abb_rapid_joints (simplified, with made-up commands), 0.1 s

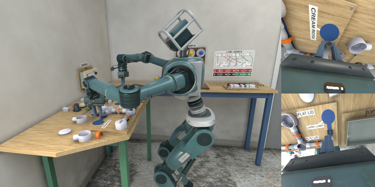R joints 107 24 -95 93 -75 91 -117, 458 -64 1002, 1 0 -100, 11 -99 0, 0. L joints 80 52 -76 88 -85 88 -54, 512 261 910, 1 -24 -97, 100 2 0, 23. Torso joints 339. Base. Camera 59 1099 1277, 22 -94 -26, -98 -21 -4
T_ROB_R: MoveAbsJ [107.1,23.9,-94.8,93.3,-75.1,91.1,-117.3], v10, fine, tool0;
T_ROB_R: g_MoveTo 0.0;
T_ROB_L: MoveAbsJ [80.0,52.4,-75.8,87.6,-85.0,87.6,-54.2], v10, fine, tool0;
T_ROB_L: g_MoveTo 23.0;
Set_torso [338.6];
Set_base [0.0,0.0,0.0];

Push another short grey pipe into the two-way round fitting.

T_ROB_R: MoveAbsJ [106.1,13.3,-94.7,81.3,-75.2,91.3,-116.7], v500, fine, tool0;
T_ROB_L: MoveAbsJ [78.1,52.3,-76.6,87.3,-86.0,85.5,-55.3], v150, fine, tool0;
T_ROB_L: g_MoveTo 0.5;
Set_base [-0.1,0.1,0.0];
